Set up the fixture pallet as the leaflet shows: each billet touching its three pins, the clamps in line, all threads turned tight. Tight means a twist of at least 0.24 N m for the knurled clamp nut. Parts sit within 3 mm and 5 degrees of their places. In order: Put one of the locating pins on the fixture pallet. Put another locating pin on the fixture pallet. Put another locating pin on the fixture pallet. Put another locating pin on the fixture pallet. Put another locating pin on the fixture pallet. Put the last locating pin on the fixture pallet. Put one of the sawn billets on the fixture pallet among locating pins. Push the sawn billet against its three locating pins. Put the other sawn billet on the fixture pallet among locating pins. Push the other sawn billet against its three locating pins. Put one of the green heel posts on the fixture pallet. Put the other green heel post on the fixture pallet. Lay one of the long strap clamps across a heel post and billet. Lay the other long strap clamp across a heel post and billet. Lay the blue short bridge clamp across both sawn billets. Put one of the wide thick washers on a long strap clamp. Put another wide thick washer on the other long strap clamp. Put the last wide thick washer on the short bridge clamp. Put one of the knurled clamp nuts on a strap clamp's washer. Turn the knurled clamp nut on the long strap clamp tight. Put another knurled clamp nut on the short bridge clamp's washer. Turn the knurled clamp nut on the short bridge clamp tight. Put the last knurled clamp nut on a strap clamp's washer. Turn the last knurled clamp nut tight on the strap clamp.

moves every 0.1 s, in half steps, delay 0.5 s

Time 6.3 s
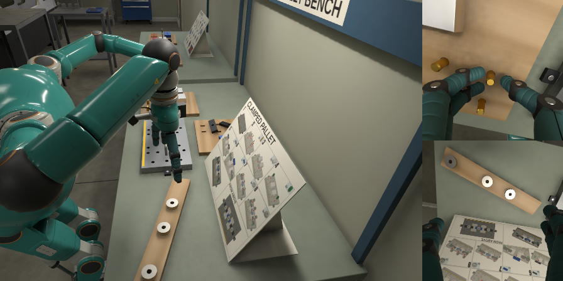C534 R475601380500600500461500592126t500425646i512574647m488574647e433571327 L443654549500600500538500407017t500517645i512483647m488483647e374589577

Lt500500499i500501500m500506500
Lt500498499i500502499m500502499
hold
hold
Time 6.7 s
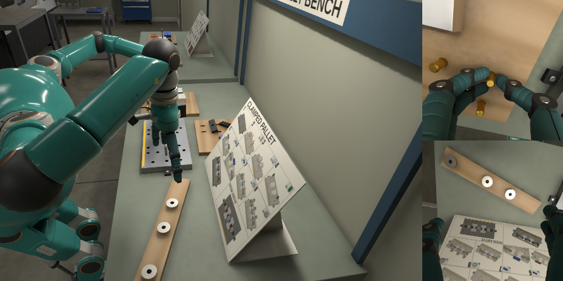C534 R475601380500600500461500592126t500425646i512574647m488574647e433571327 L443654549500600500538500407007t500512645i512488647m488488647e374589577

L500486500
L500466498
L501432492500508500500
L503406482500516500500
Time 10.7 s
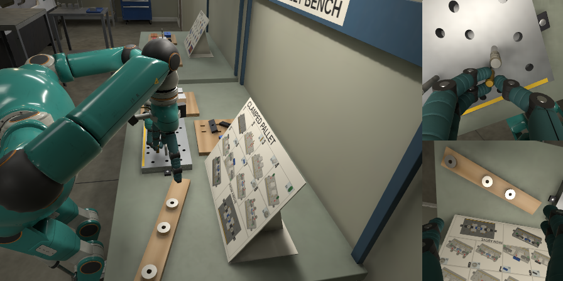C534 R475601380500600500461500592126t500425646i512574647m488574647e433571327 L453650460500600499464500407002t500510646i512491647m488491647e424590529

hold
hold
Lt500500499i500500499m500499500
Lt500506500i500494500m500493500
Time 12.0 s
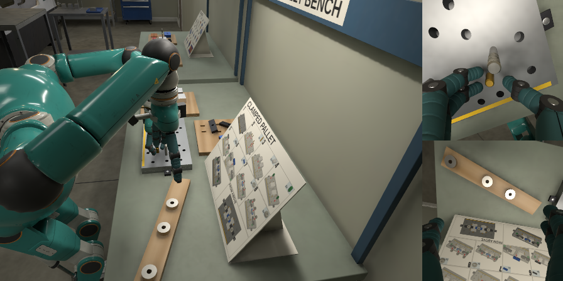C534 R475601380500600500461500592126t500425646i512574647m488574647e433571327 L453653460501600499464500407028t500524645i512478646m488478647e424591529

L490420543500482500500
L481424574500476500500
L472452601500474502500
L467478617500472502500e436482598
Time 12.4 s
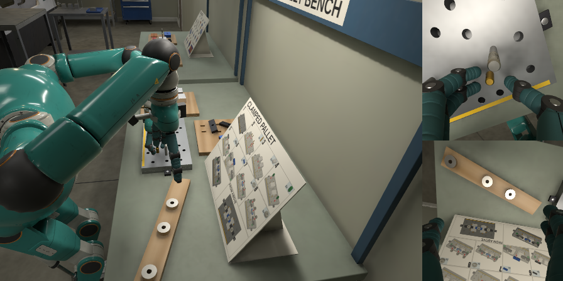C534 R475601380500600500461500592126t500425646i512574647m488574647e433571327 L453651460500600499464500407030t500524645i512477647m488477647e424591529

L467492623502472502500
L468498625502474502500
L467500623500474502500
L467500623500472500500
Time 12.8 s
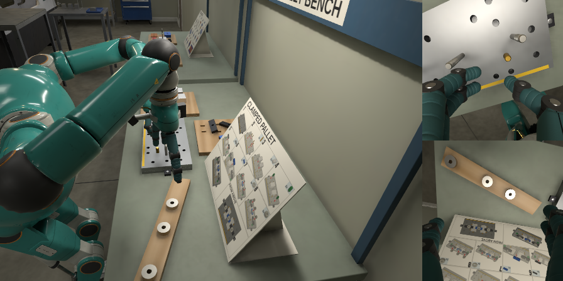C534 R475601380500600500461500592126t500425646i512574647m488574647e433571326 L449635474501600499479500402030t500524645i512477647m488477647e417582542

L467500623502472500500
L466502625502474500500e399494556
L466502625500474502500e399492546
L469514621500474502500e404498537
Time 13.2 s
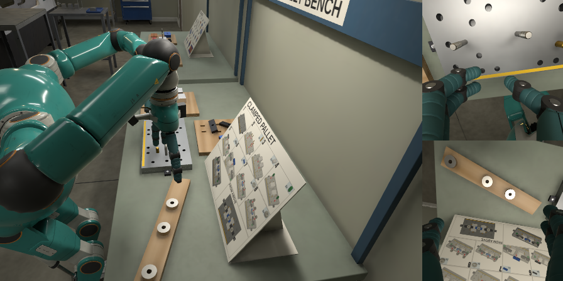C534 R475601380500600500461500592126t500425646i512574647m488574647e433572327 L442634501500600499500499400030t500524645i512477647m488477647e399581562

L469530617502472500500
L475548591502476500500
L484560554502482500500
L495550523502490500500
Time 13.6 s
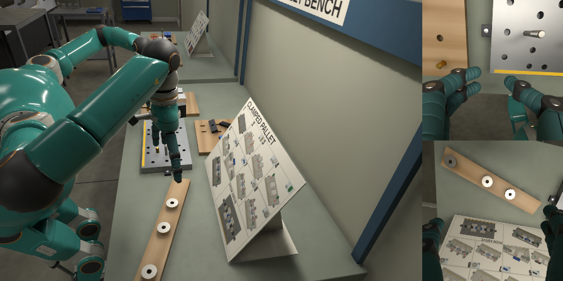C534 R475601380500600500461500592126t500425646i512574647m488574647e433572327 L436634524501600500517499402030t500524645i512477647m488477647e383581572

L499524506
L500504500500498500500
hold
L500500500t500499500i500501500m500501500
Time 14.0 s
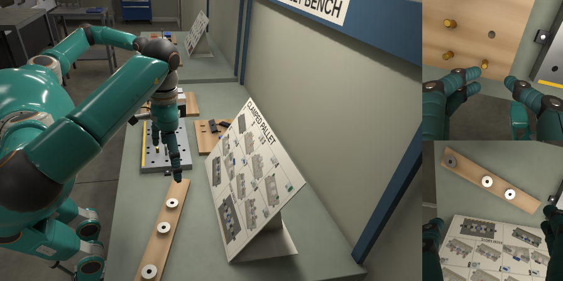C534 R475601380500600500461500592126t500425646i512574647m488574647e433572327 L430644546500600500537500407030t500524645i512477647m488477647e363583579

L500506500t500495500i500505500m500505500
L500514498
L498524498t500495500i500505500m500505500
L498530500t500495500i500505500m500505500
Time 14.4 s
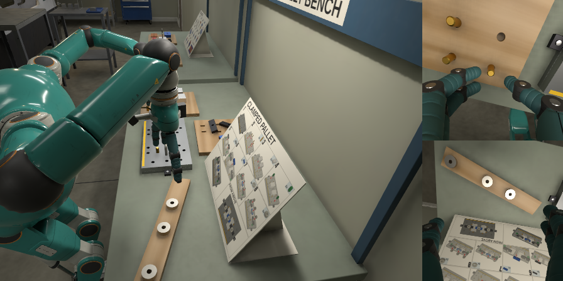C534 R475601380500600500461500592126t500425646i512574647m488574647e433572327 L430647547500600500539500408030t500524645i512477647m488477647e363584579

L500530500t500495500i500505500m500505500
L500524500t500495500i500505500m500505500
L500516500t500495500i500505500m500505500
Lt500495500i500505500m500505500
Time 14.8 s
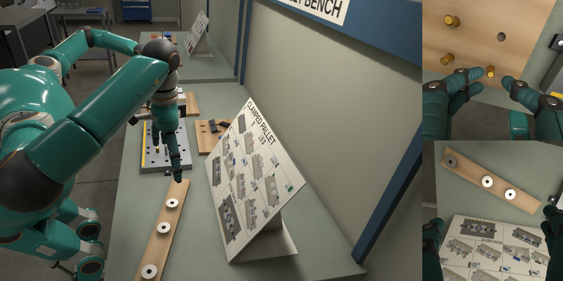C534 R475601380500600500461500592126t500425646i512574647m488574647e433572327 L430649547500600500539500408022t500520645i512481647m488481647e363584580

Lt500495500i500505500m500505500
Lt500495500i500505500m500506500
Lt500501500i500500499m500506500
Lt500498499i500503499m500501499
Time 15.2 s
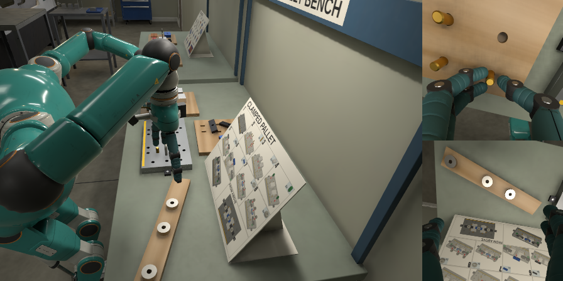C534 R475601380500600500461500592126t500425646i512574647m488574647e433572327 L430655547500600500539500408009t500513645i512487647m488487647e363587580

Li500502499
hold
hold
L500486500
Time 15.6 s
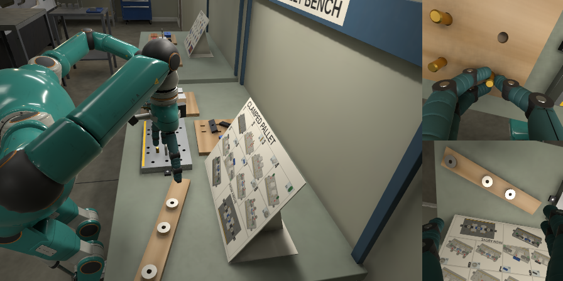C534 R475601380500600500461500592126t500425646i512574647m488574647e433572327 L430655547500600500539500408002t500510646i512490647m488492647e363587580

L500468500
L503440496500504500500
L506416487500506500500e507468495
L517404466500508500500e526468489
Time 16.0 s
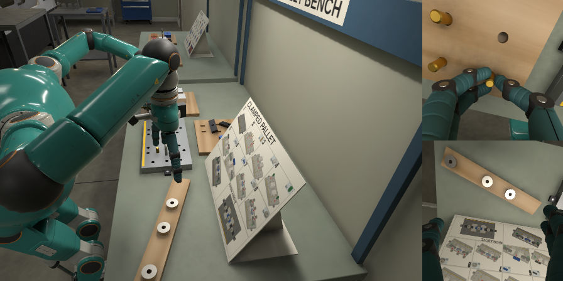C534 R475601380500600500461500592126t500425646i512574647m488574647e433572327 L430655547500600500539500408002t500510646i512490647m488491646e363587580

L528408443500510500500e553472483
L540434419500512500500e576480474
L548462402500512500500e592486464
L550484392500512502500
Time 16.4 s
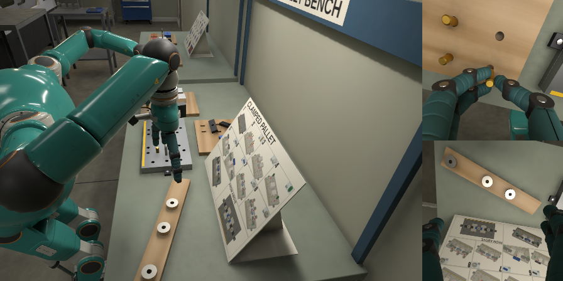C534 R475601380500600500461500592126t500425646i512574647m488574647e433572327 L430646546500600500537500407002t500510646i512490647m488491646e363585580

L552494388500510500500
L552500388500510500500
L552500388500512500500
L552500390500512500500e586494423
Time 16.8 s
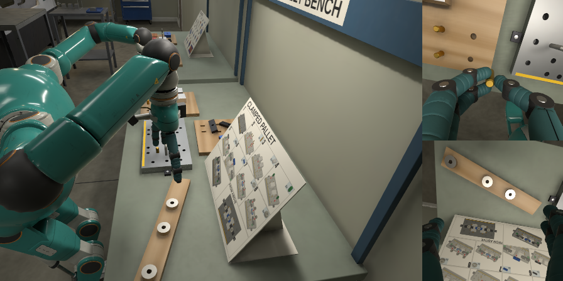C534 R475601380500600499461501592126t500425646i512574647m488574647e433571327 L436629533501600500530500405002t500510646i512490647m488491646e373579576

L552500390500510498500
L552500390498510498500
L550502390498512498500
L552506390500512498500
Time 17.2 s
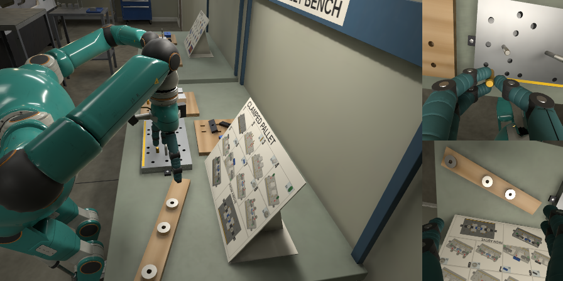C534 R475601380500600499461501592126t500425646i512574647m488574647e433571327 L449628506500600500521500402002t500510646i512490647m488491646e400579561

L549516396500510498500
L538546415500510500500
L529572439500508498500
L517580468498504498500
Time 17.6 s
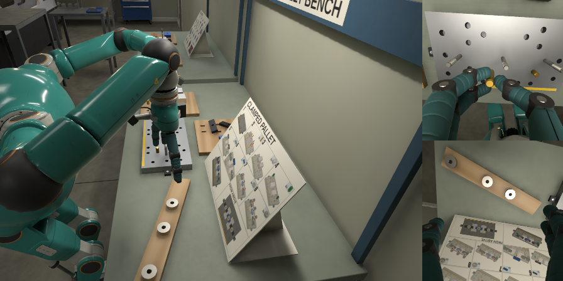C534 R475601380500600499461501592126t500425646i512574647m488574647e433571327 L460628482500600500513500401002t500510646i512490647m488491646e416578541

L505570493
L500542502
hold
hold
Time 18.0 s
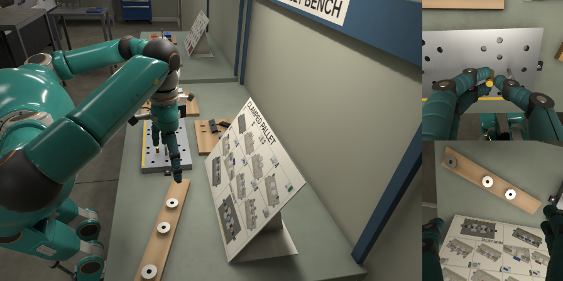C534 R475601379500600500461501592126t500425646i512574647m488574647e433571327 L468634465499600501506501400002t500510646i512490647m488491646e424580526

hold
L500502500
L500506500
L500510498
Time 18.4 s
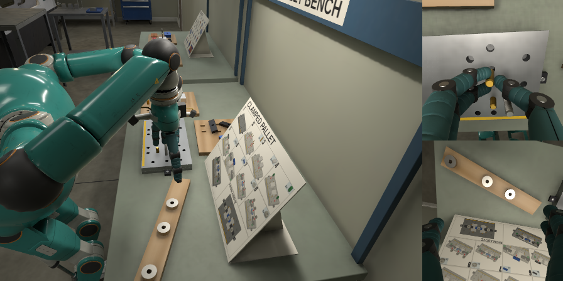C534 R475601380500600500461500592126t500425646i512574647m488574647e432571327 L469646462500600500505500400002t500510646i512490647m488491646e426588523

L500512498
L500512498
L500510500
L500510500
L500510500
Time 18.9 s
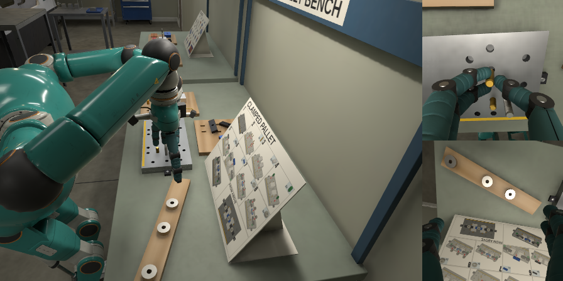C534 R475601380500600500461500592126t500425646i512574647m488574647e432571326 L469647462500600500505500400002t500510646i512490647m488491646e426588523

L500512500
L500512500
L500510500
L500508500
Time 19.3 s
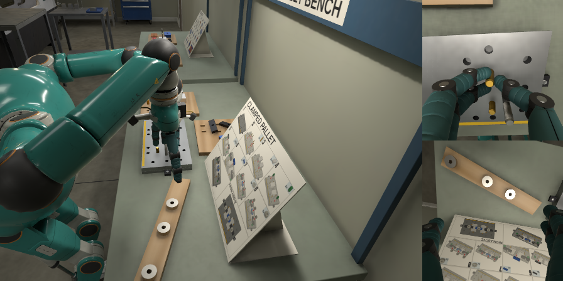C534 R475601380500600500461500592126t500425646i512574647m488574647e432571326 L469649462500600500505500400002t500510646i512490647m488491646e426590523

hold
hold
hold
Lt500499499i500501499
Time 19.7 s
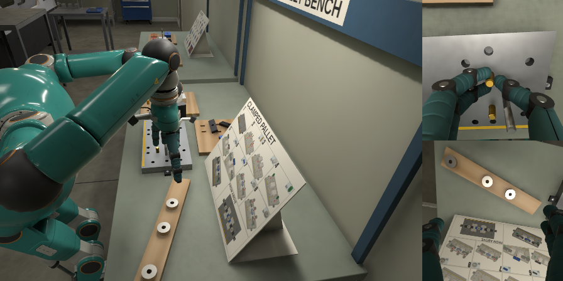C534 R475601380500600500461500592126t500425646i512574647m488574647e432571326 L469652462500600500505500400002t500510646i512490647m488491646e426591523

Lt500504500i500496500m500495500
Lt500511500i500490500m500489500
Lt500513500i500488500m500487500
Lm500490500
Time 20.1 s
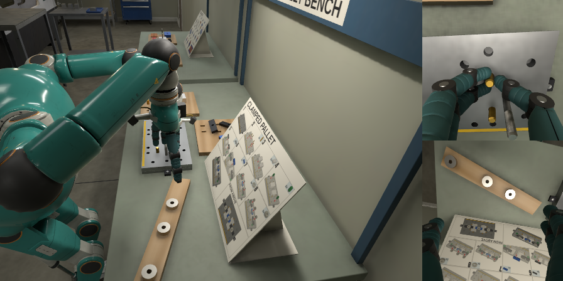C534 R475601380500600500461500592126t500425646i512574647m488574647e432571326 L469653462500600500505500400002t500510646i512490647m488491646e426592523

hold
hold
Li500499500
L500494500
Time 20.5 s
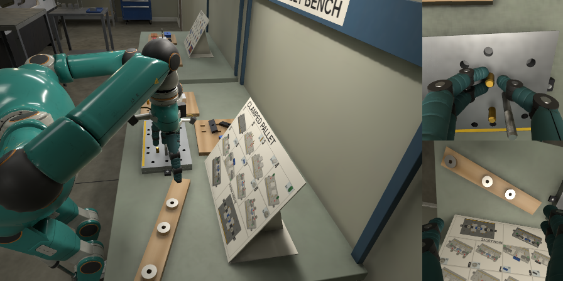C534 R475601380500600500461500592126t500425646i512574647m488574647e432571326 L469653462500600500505500400015t500517646i512484647m488485646e426592523

L500476500
L497452508500494500500
L492426525500478500500
L487420551500464500500
L478440582500458500500e466458572
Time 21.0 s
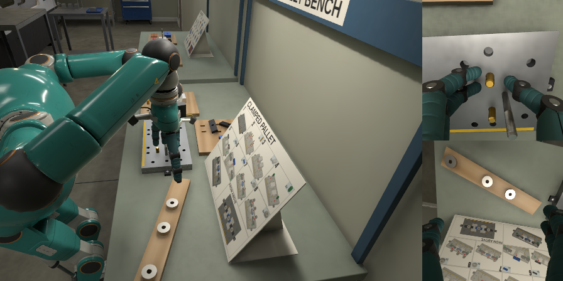C534 R475601380500600500461500592126t500425646i512574647m488574647e432571326 L469653462500600500505500400029t500524646i512478647m488477646e426592523

L471464605500456502500
L470484615500454502500
L470494615500454502500
L467500617502454502500
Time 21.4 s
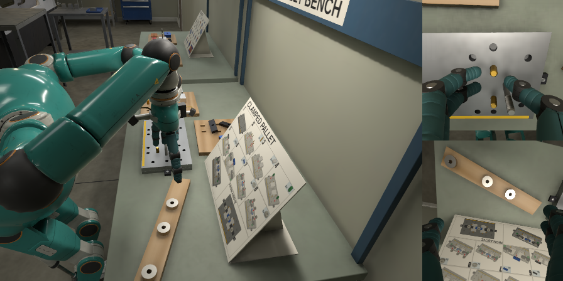C534 R475601380500600500461500592126t500425646i512574647m488574647e432571326 L469643464501600500512500401029t500524646i512477647m488477646e425586525

L467500617502454500500
L470500615500454500500
L469500617500456500500
L469500617500456502500e426490554
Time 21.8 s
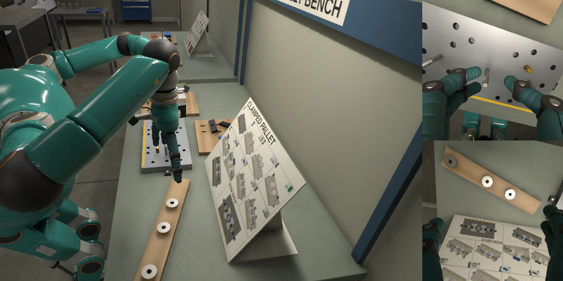C534 R475601380500600500461500592126t500425646i512574647m488574647e433572327 L463634485501600500543499410029t500524646i512477647m488477646e416580542

L467500617502454502500
L468500615502454500500
L467504617500456500500
L469502617500456500500
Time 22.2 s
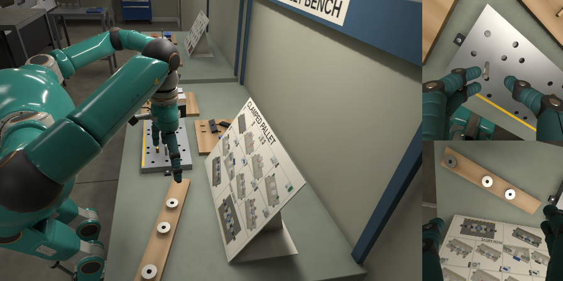C534 R475601380500600500461500592126t500425646i512574647m488574647e433572327 L456634510501600500572499430029t500524646i512477647m488477646e401580560

L470510613502454502500
L470528609502454500500
L473546591500458500500
L484558558500468500500
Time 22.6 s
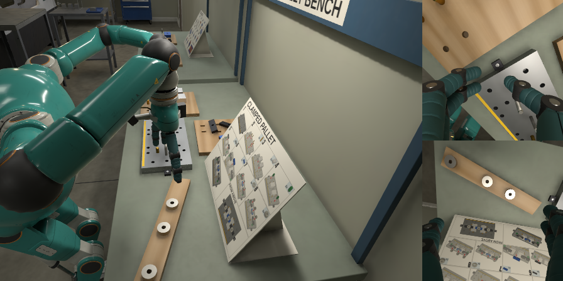C534 R475601380500600500461500592126t500425646i512574647m488574647e433571326 L449634538501600500592499462029t500524646i512477647m488477646e380579573

L494554527502478500500
L499530508
L500508500
hold
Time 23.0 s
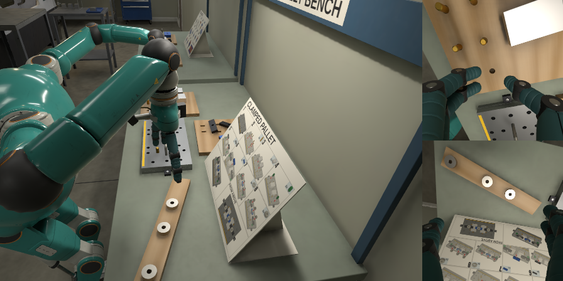C534 R475601380500600500461500592126t500425646i512574647m488574647e433571326 L443637559500600500600500490029t500524646i512477647m488477646e371581577

L498500500500500500500
L500498500500494500500
L500496500500478500500e502490498
L500492500500460500500
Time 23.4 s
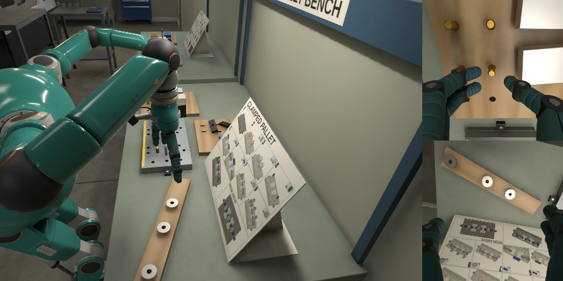C534 R475601380500600500461500592126t500425646i512574647m488574647e433571327 L441647567500600500600500508029t500524646i512477647m488477646e367584578

L500490500500444500500
L500492500500432500500
L502500502500428500500
L502506502500432500500
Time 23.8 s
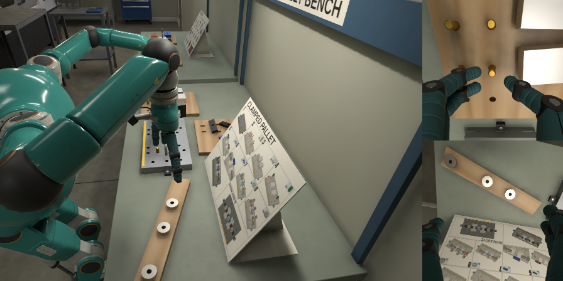C534 R475601380500600500461500592126t500425646i512574647m488574647e433572327 L441646567500600500599500512029t500524646i512477647m488477646e367583578

L500510502502444500500
L500508500502462500500
L500504500500482500500
hold
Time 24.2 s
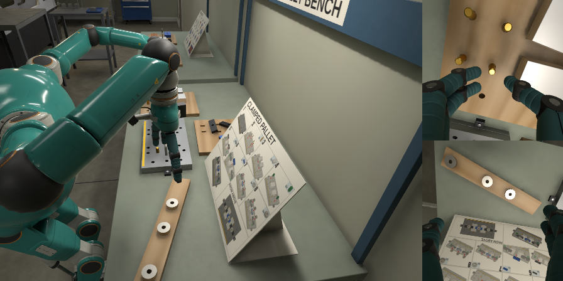C534 R475601380500600500461500592126t500425646i512574647m488574647e433572327 L441645567500600500588500547029t500524646i512477647m488477646e367582578

hold
hold
L500508500t500495500i500505500m500504500
L500518500
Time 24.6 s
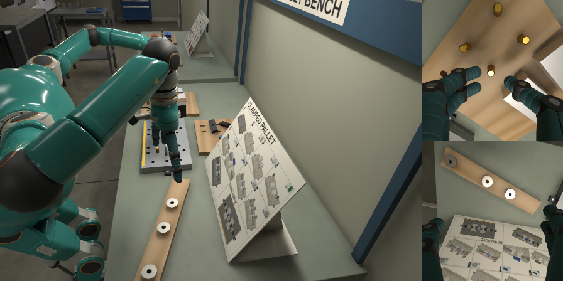C534 R475601380500600500461500592126t500425646i512574647m488574647e433572327 L441646567500600500563500578029t500524646i512477647m488477646e368583578

L498528500t500495500i500505500m500504500
L500532500t500495500i500506500m500505500
L500528500t500495500i500506500
L500522500t500495500i500506500m500505500
Lt500495500i500506500m500505500
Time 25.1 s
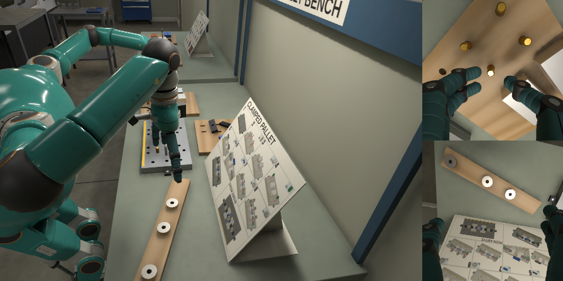C534 R475601380500600500461500592126t500425646i512574647m488574647e433572327 L441647568500600500561500579028t500523646i512478647m488478646e368583578

L500504500t500495500i500506500m500505500
Lt500495500i500506500m500505500
Lt500495500i500506500m500505500
Lt500499500i500502499m500501500
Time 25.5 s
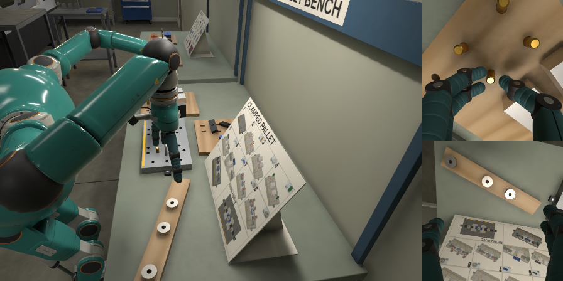C534 R475601380500600500461500592126t500425646i512574647m488574647e433572327 L441653568500600500561500579015t500516646i512485647m488484646e368585579

Lt500498499i500501499m500501499
hold
hold
hold
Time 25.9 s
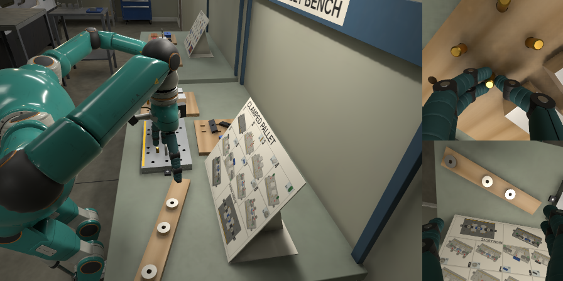C534 R475601380500600500461500592126t500425646i512574647m488574647e433572327 L441655567500600500561500579003t500510646i512492647m488489647e368586579

L500484500
L500466498e496480497
L503434494500508500500
L506408485500518500500
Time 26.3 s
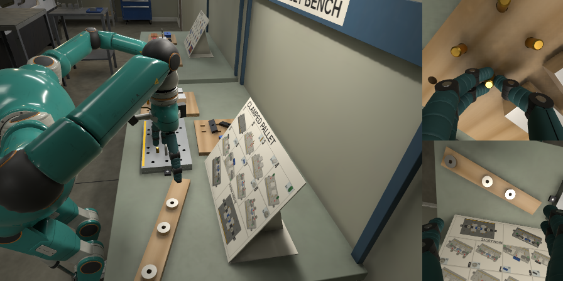C534 R475601380500600500461500592126t500425646i512574647m488574647e433572327 L441655567500600500561500579001t500510646i512493647m488489647e368586579

L516402458500526500500
L524410429500530500500
L534438404500532500500
L540466388500532500500
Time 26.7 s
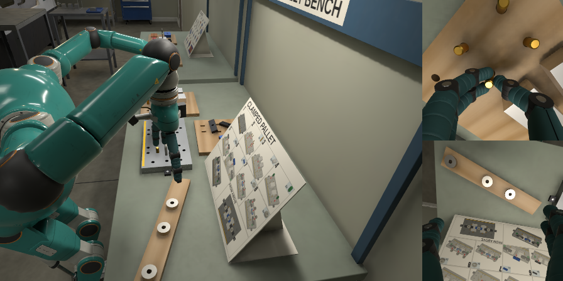C534 R475601380500600500461500592126t500425646i512574647m488574647e432571326 L441650567500600500561500579002t500509646i512493647m488489647e368582578

L543488381500530502500e578490465
L541496379500530502500e577488458
L542500377498530500500
L542500377498530500500
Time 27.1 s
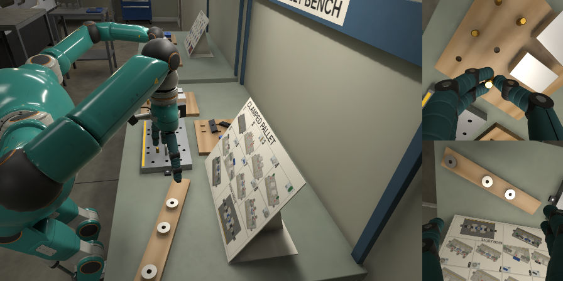C534 R475601380500600499461500592126t500425646i512574647m488574647e433571327 L445630556501600500576499566002t500509646i512493647m488489647e374577575

L541500379500530500500
L543500379500530500500
L543500379498530498500
L541500379498532498500
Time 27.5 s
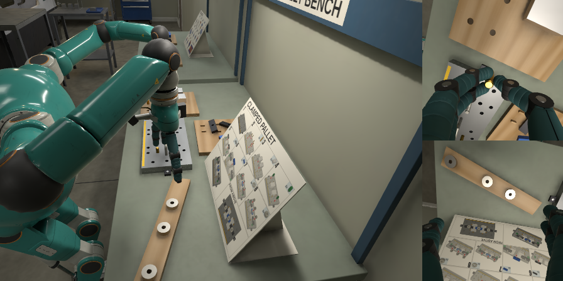C534 R475601380500600499461501592126t500425646i512574647m488574647e433572327 L452628534500600501587500549002t500509646i512493647m488489647e387576569

L541504379500532500500
L539514382500530500500
L534542402500526498500
L524570427498522498500
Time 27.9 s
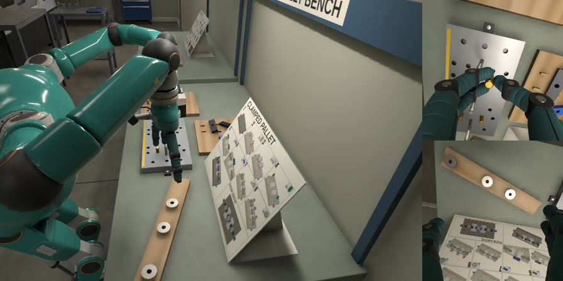C534 R475601380500600499461501592126t500425646i512574647m488574647e433571327 L461628508500600501596500528002t500509646i512493647m488489647e404576555

L512582461498514500500
L504574488e509532493
L500544500
L500514502
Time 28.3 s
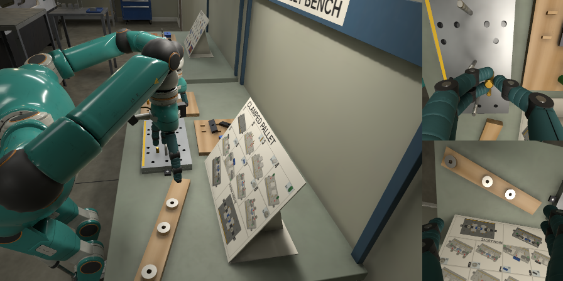C534 R475601380500600499461501592126t500425646i512574647m488574647e433571327 L471630479500600500600500503002t500509646i512493647m488489647e421579531

hold
L500500500
hold
L502504500
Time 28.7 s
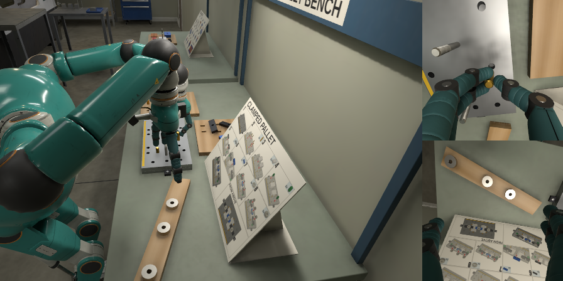C534 R475601380500600499461500592126t500425646i512574647m488574647e433571327 L474644472500600500600500494002t500509646i512493647m488489647e424585527

L502508500
L502512500
L502512500
L500512502
L500510502
